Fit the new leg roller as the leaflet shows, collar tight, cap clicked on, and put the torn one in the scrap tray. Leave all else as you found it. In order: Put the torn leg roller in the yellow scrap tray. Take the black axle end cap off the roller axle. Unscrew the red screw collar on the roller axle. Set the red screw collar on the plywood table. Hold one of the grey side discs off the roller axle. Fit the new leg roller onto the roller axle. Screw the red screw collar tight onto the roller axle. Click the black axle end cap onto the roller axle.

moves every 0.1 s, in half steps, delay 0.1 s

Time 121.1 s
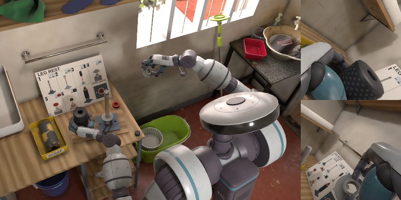C549 R519797561445583507417445511019t524531634i526583635m508556579e671803519 L425843506460517590591500540071t521491654i530401655m506398655e504858362

L524400514499510502500e466488511
L532394521500512500500e457486514
L535394523500514500500e453482519
L538398526500516500500e454480522
L535396526502518501500e449476526
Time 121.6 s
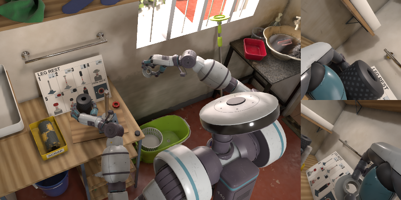C549 R519798561445584507417445511019t524531634i526583635m508556579e671803519 L432817511469518593595500532071t521491654i530401655m506398655e495854365

L534396525500520500500e445474528
L532398524500522500500t504461493m500514497e441470530
L533394522500522500500e438466531
L534396521500522500500e441462535
L540398522500522500500e444462540
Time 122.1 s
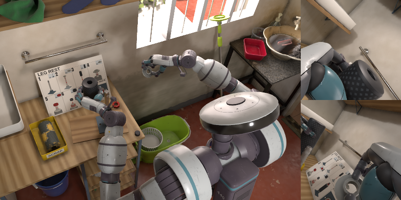C549 R519798561445584507417445511019t524531634i526583635m508556579e671803519 L442791517485518597599500515071t522491653i530401655m506398655e482848373

L547406524500520500500e451464544
L557424526500518500500e467472545
L561446527500516500500e484482542
L557476523500512500500e500496532
L539494517
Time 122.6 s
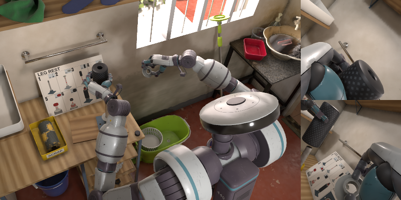C549 R519798561445584507417445511019t524531634i526583635m508556579e671803519 L456772524500518598600500500071t522491653i530400655m506398654e472840384

Rt500503498i501496499 L520502509500504500500
hold
L500498500
hold
hold
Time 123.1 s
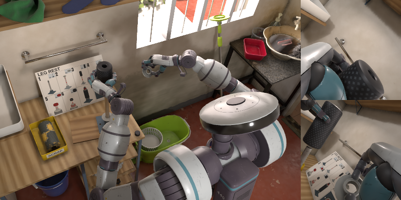C549 R519798561445584507417445511018t524531633i526583635m508556579e671803519 L460772526502518598600500498071t522491653i530400655m506398654e473840387

L500502500
L503506499
L503508499501500498500
L506508499
L503508499
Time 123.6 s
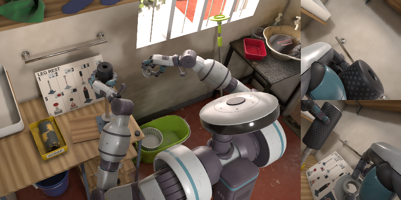C549 R519798561445584507417445511018t524531633i526583635m508556579e671803519 L460773526503517598600499498071t522491653i530400655m506398654e474841387

L503510499
L501510498
L501512498
L500510500
L500510500
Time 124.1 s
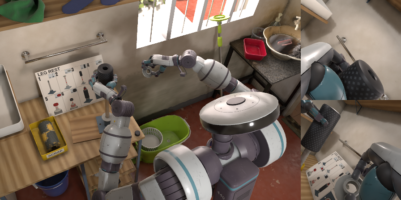C549 R519798561445584507417445511018t524531633i526583635m508556579e671803519 L461776526502517598600499498071t522491653i530400655m506398654e476842385

L500510500e500502493
L500510500e500502493
L500508500e502502494
Le502500497
hold
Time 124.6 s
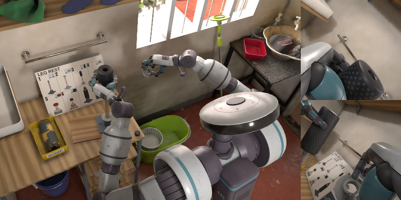C549 R519797561445583507417445511018t524531633i526583635m508556579e671803519 L461779526503517598600499498071t522491653i530400655m506398654e477843384

hold
hold
L500516500
L500534500e512512479
L501558498e520518467
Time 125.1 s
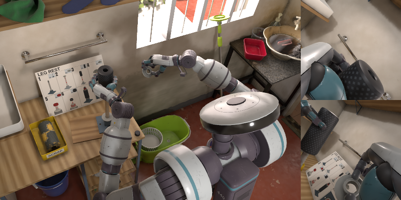C549 R519798561445583507417445511018t524531633i526583635m508556579e671803519 L461781526503518598600499498071t522491653i530400655m506398654e477843383

L501568498e526522462
L501580498e531524458
L500580500e531522461
L500578500t504461494i499525495e532520463
L500580500e534518467
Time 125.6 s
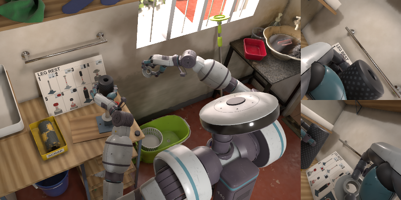C549 R519798561445584507417445511018t524531633i526583635m508556579e671803519 L460799526503517598600500497071t522490653i530400655m506398654e483848374

L503582499e536518468
L502582501e536518471
L502580501e537518474
L500578500501498498500e536516478
L501572498e534514482
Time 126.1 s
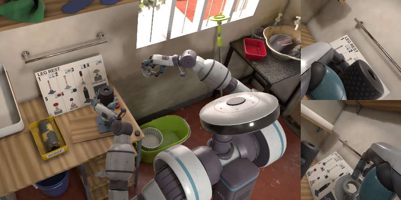C549 R519798561445584507417445511018t524531633i526583635m508556579e671803519 L460820526503517598600500497071t522491653i530400654m506398654e492853366

L502562501e531512487
L503550499
L502536501
L500520500
hold
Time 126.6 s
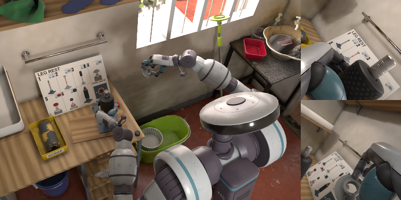C549 R519797561445584507417445511018t524531633i526583635m508556579e671803519 L460833526502517599600500498071t522491653i530400654m506398654e499856363

hold
hold
L502506501
L502510501
L500512500
L500514500
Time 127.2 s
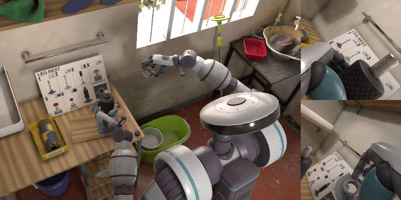C549 R519797561445583507417445511018t524531633i526583635m508556579e671803519 L460833526502517599600500498071t523491653i530400654m506398654e500856363

hold
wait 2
Lt500461494
hold
R488498497 L502512501
R470502487497498493500 L502516501
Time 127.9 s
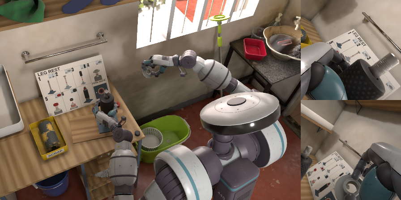C549 R520798561445584507417445511018t524531633i526583635m508556579e671803519 L461834526502516599600500498071t525491653i531400654m507398654e501856363

R446506476492494487500
R426506470489492481500i500495499 Lt498461494
R411506464487490477500t501504498 L499516502t499461494i499525496
R402500463485490473500t501505498i501494498
R399494461485490473500i501493498 L500518500
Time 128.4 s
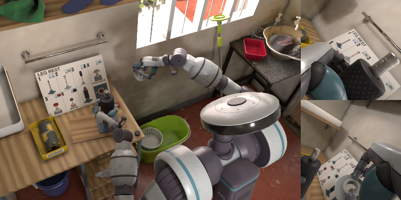C549 R506800554456590498411456510018t524531633i526584636m508556579e655802524 L461834526502516599600500498070t525490653i531400654m507398654e501856363

R399488461485490473500t500506498i501492497m500500499 L500516500
R400486459486488474500t500507497i501491496
R404484457488490475500i501491497
R405486451487490477500 L500516500
R409492446487490477500
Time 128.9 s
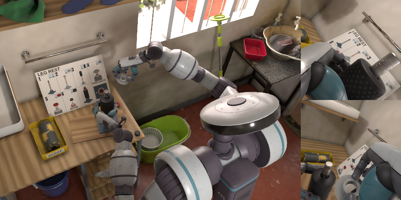C549 R482798542479596483402479506018t525532633i526583635m508556578e622794531 L461834526502516599600500498070t526490653i532400655m507398654e501857363

R417506444488492478500e395464495
R433522445489492481500 L499518502
R454530457493494486500
R471526471494496491500
R484518484
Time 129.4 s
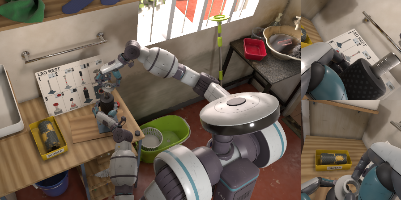C549 R465801528498596472400498499017t525532633i525583635m508556578e597787529 L461834526502516599600500498070t527490653i532400655m507398654e501857363

R492510494498500499500 L500516500
hold
hold
L500518500
hold
